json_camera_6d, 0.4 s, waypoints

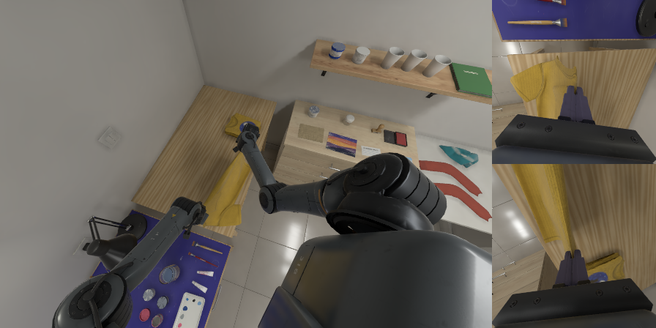R -22 -90 979, -21 31 93, -84 -54 -1, 5. L -238 252 816, -21 30 93, -84 -54 -1, 4. Base. Head -56 65. Camera 1066, 0 -43 -90
{"right": {"position": [-0.022, -0.090, 0.979], "rotation": [-0.497, 0.783, -0.373, -0.841, -0.540, -0.013], "gripper": 0.005}, "left": {"position": [-0.238, 0.252, 0.816], "rotation": [-0.501, 0.782, -0.371, -0.839, -0.544, -0.014], "gripper": 0.004}, "base": [0.000, 0.000, 0.000], "head": [-0.975, 1.131]}

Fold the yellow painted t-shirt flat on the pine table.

{"right": {"position": [-0.052, -0.093, 1.014], "rotation": [-0.499, 0.783, -0.371, -0.840, -0.542, -0.016], "gripper": 0.004}, "left": {"position": [-0.268, 0.250, 0.852], "rotation": [-0.501, 0.782, -0.370, -0.838, -0.545, -0.018], "gripper": 0.001}, "base": [0.000, 0.000, 0.000], "head": [-0.975, 1.131]}
